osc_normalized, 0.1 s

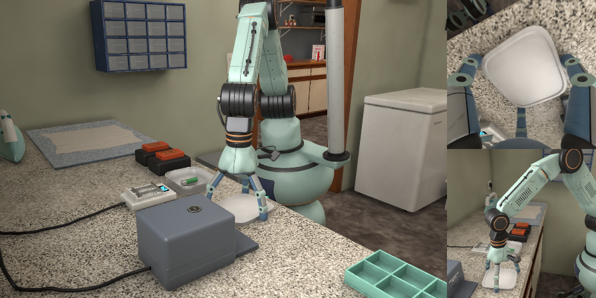R 391 311 13, 0 0 -100, 79 61 0, 140, tips 0 -78 147, 67 39 147, -68 39 147. Camera 883 924 399, -56 -77 -30, -81 59 0

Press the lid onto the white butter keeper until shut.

[0.000, 0.000, 0.019, 0.000, 0.000, 0.000, -0.75, 0.000, 0.000, 0.000, 0.000, 0.000, 0.000, 0.000, 0.000, 0.000]
